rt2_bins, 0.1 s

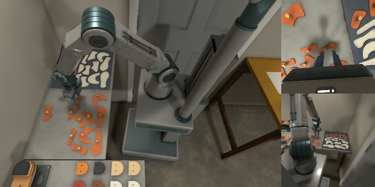R 516 85 858, 1 -1 -100, -13 -99 0, 28. Base. Camera 159 539 1687, -1 -55 -84, -99 -11 8

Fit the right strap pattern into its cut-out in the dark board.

0 127 129 127 128 129 129 190 128 128 128
